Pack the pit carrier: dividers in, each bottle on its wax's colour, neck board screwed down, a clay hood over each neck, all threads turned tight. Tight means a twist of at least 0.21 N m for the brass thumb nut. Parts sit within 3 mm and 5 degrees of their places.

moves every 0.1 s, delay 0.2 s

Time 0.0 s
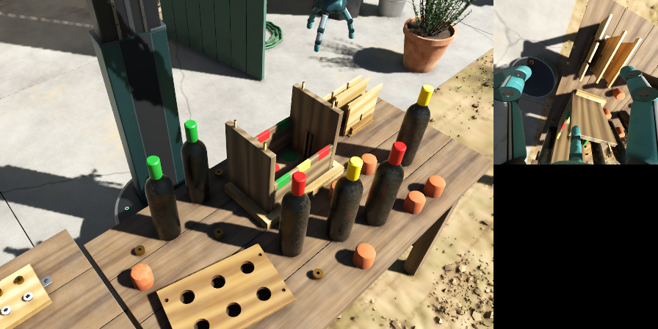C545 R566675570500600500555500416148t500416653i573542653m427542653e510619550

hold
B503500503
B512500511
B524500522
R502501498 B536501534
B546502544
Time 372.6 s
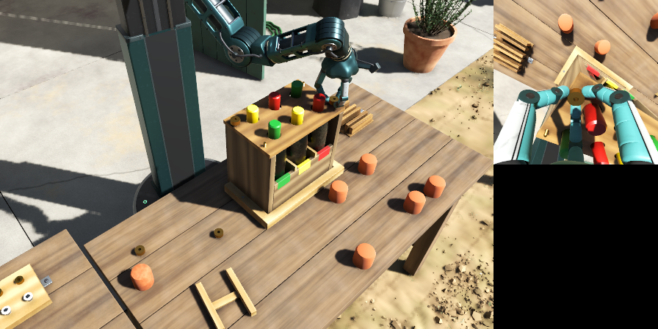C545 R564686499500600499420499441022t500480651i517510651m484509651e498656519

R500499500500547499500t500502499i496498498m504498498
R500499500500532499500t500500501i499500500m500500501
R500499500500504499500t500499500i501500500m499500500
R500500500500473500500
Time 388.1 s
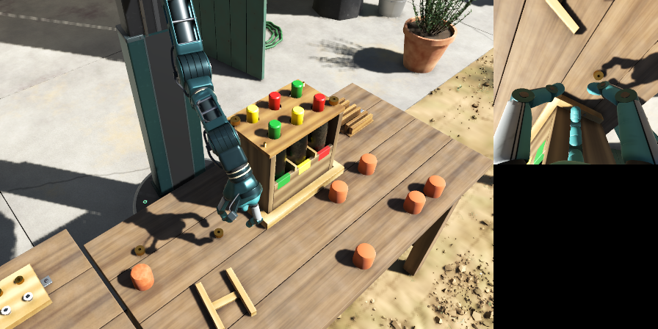C545 R492730427497600502432496573043t500470652i526515652m474515652e462663501

R473524512
R485519507499501499500
R494510503
hold
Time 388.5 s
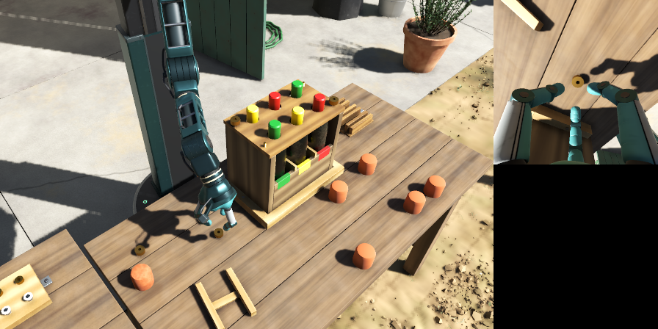C545 R480741431500600500434500575043t500470652i526515652m474515652e455669508

hold
hold
hold
R501508499
R501516498
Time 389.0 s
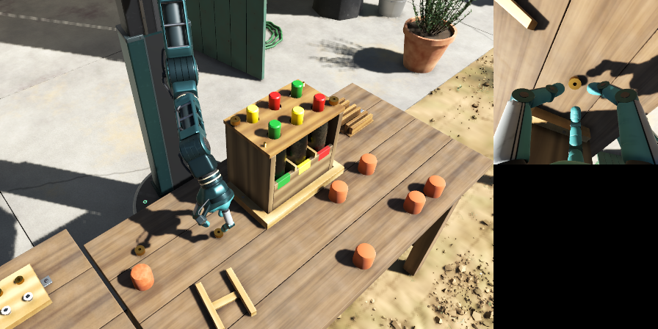C545 R480742432500600500434500575043t500470652i526515652m474515652e455669508

R501523498
R501525499t500502500i498499500m502499500
R501521499i497498499m503498499
R500516500t500509497i487493495m513493495
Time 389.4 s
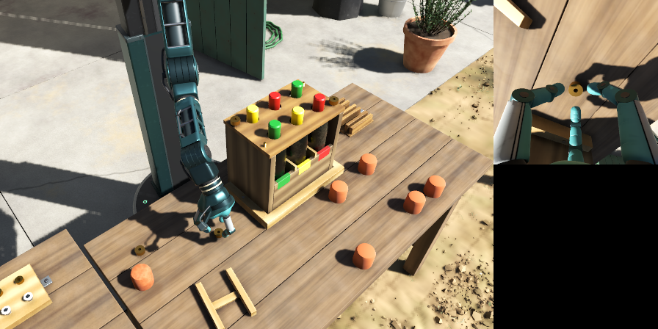C545 R480750431500600500434500575043t500471652i526515652m474515652e456667504

R500508500t500502500i498499500m502499500
Rt500506499i493496498m507496498
R500500500t500510496i488493494m512493494
Rt500513495i485491493m515491493
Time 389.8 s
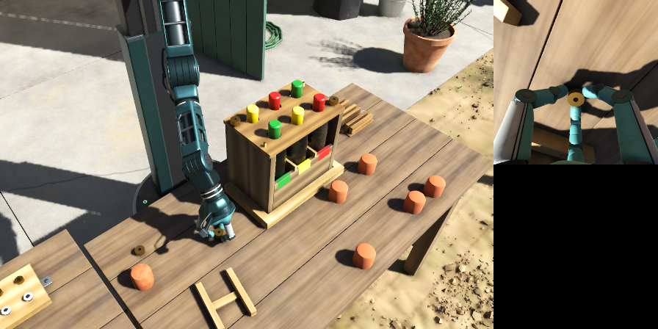C545 R480754431500600500434500575030t500476651i520511651m480511651e457664501

Rt500516492i480488488m520488488
R500499500t500519491i476486485m524486485
R500493500
R500485500
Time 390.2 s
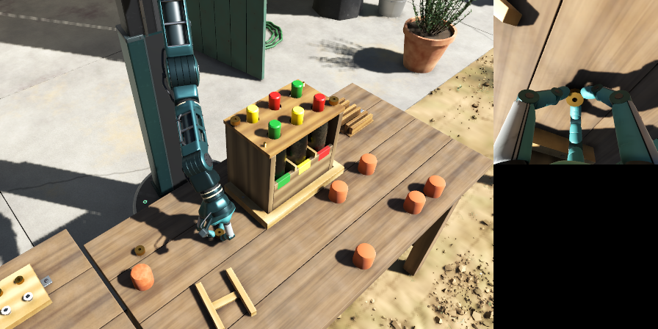C545 R480755431500600500434500575020t500481650i515509649m484509649e456665501

R500478500t500518490
R500474500
R500477500
R500484501
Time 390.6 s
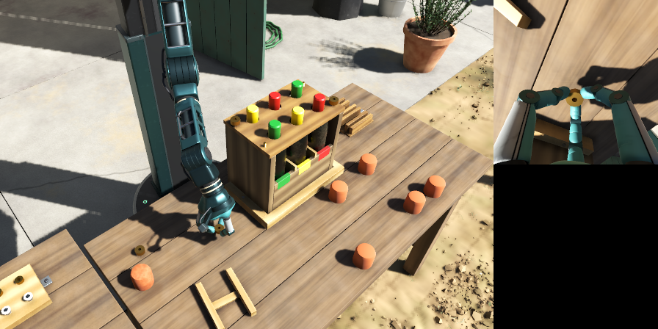C545 R480746431500600500434500575020t500481650i515509649m484509649e455668506

R500492500
hold
hold
R500499500
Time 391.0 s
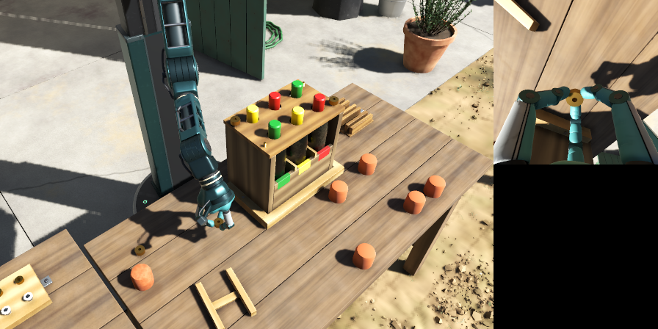C545 R480742431500600500434500575020t500481650i515509649m484509649e455669507

R500495500e500496501
R500488501e500488501
R500481500e500481501
R500475500e500479501
R500473500e500480501
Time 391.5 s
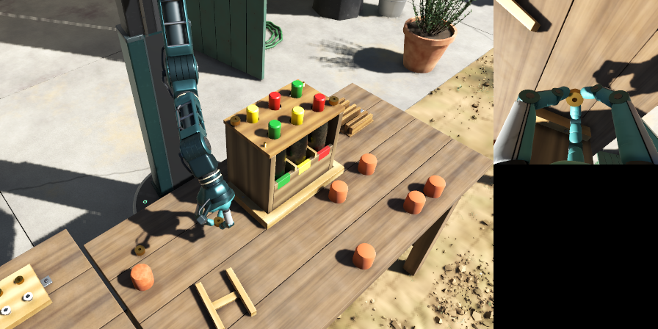C545 R480738431500600500434500575020t500481650i515509649m484509649e455664508

R500477500e500480501
R500480501e500480500
R500480500e500479500
R500480500e500479500
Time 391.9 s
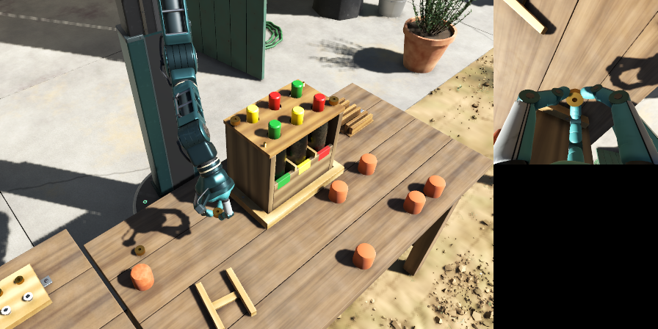C545 R480728431500600500434500575020t500481650i515509649m484509649e455656508

R500482500e500479499
R500487500e500480498
Re500488499
hold
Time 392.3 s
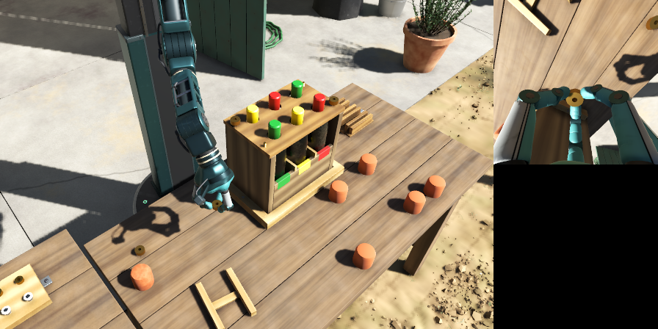C545 R480720431500600500434500575020t500481650i515509649m484509649e455647507

hold
hold
hold
R502496501500497500500
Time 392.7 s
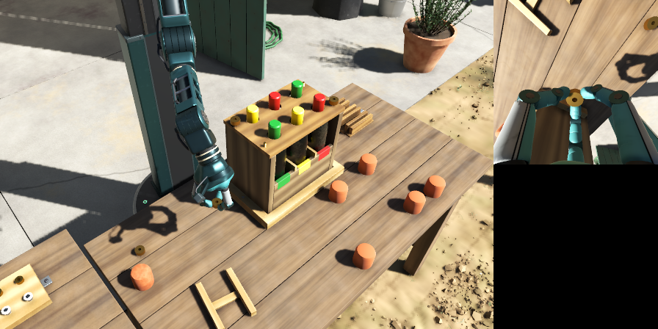C545 R480720431500600500434500575020t500481650i515509649m484509649e455646507

R505493502499493500500
R508488503499489500500
R508485504500485500500
R508483504500483500500
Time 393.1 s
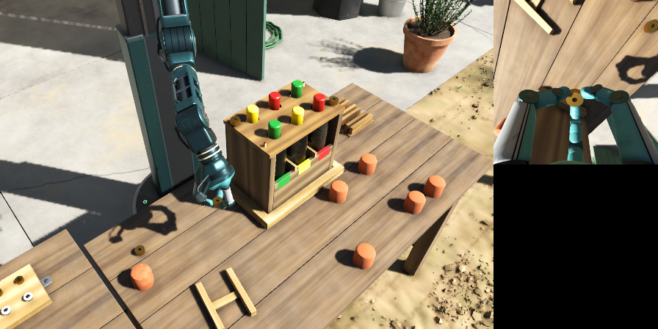C545 R482718432500600499429501571020t500481650i515509649m484509649e455647508

R508482504500482499500
R508480504500481499500
R508479505500481500500
R509478506501482500500
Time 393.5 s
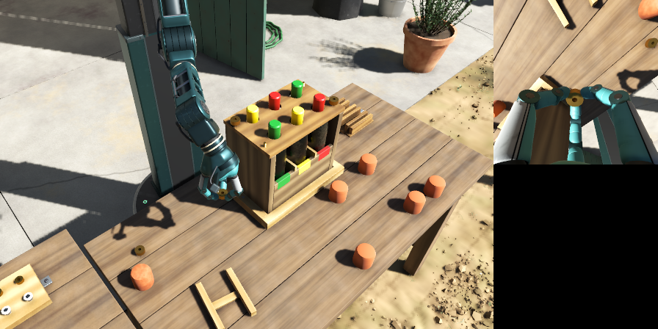C545 R485711434501600499414501551020t500481650i515509649m484509649e455646507

R510477507501482500500
R513476507501482499500
R515475509501482499500
R517474511500482499500
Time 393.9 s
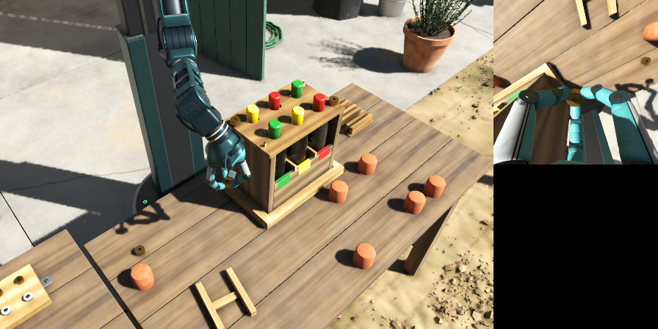C545 R489701436501600499403501526020t500481650i515509649m484509649e457645505

R519473512500481499500t500518491i477488485m524486484
R522472514501481500500
R524471516501482500500i477488485
R524472517500482500500i477488485
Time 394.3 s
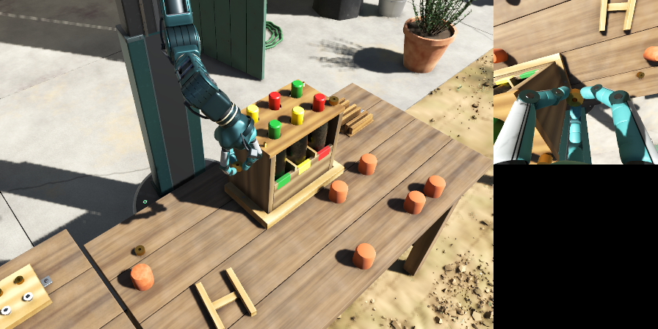C545 R497690441503600500400503498020t500481650i515509649m484509649e460643503

R524473519500482500500i477488485
R523477520501483500500i477488485
R520482518501485501500i477488485
R514491514500490501500i477488485
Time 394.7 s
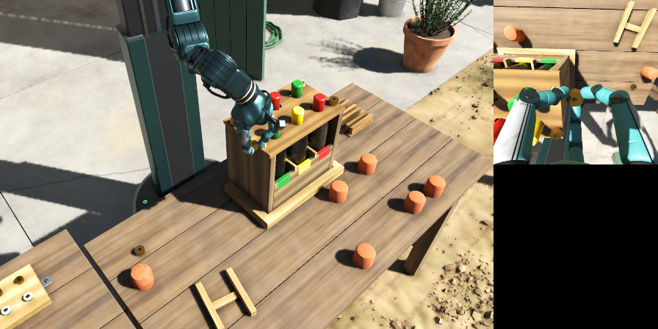C545 R507679448502600500404502472020t500481650i515509649m484509649e466641502

R509500509500494500500i477488485
R504503504501497500500i477488485
Ri477488485
Ri477488485
